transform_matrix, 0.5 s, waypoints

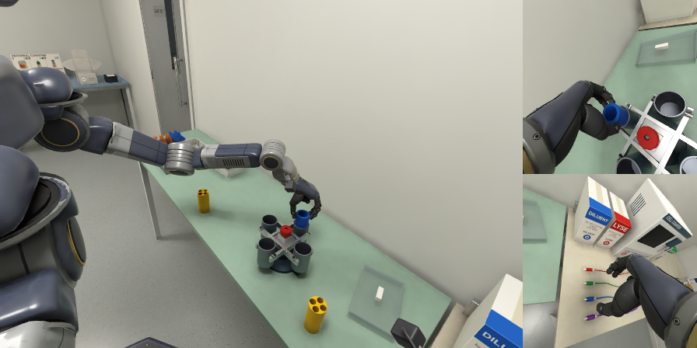R 498 -548 192, 0 0 -100, 94 -34 0, 64, tips 15 7 124, 24 86 126, 6 86 125, -10 40 66, -21 39 59. L 647 -23 150, -1 0 -100, -94 34 1, 36, tips 15 -20 124, 24 -71 125, 6 -71 125, -10 -43 56, -22 -42 51. Base. Camera 212 -481 657, 44 74 -51, 88 -48 5
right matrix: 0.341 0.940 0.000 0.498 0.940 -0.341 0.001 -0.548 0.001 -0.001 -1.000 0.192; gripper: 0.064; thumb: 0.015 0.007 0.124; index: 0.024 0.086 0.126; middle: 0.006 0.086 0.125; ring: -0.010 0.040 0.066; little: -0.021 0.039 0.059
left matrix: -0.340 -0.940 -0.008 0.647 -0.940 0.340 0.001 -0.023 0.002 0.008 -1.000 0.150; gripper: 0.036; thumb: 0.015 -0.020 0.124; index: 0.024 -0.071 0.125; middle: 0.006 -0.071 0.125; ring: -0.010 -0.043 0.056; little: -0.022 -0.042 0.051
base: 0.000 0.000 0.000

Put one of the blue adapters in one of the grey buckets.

right matrix: 0.341 0.940 0.000 0.497 0.940 -0.341 0.001 -0.548 0.001 0.000 -1.000 0.192; gripper: 0.065; middle: 0.006 0.087 0.125; ring: -0.010 0.040 0.065
left matrix: -0.340 -0.941 -0.006 0.647 -0.941 0.340 0.000 -0.024 0.002 0.005 -1.000 0.128; gripper: 0.021; thumb: 0.017 -0.045 0.118; index: 0.022 -0.060 0.122; middle: 0.006 -0.061 0.122; ring: -0.011 -0.043 0.056; little: -0.021 -0.041 0.051
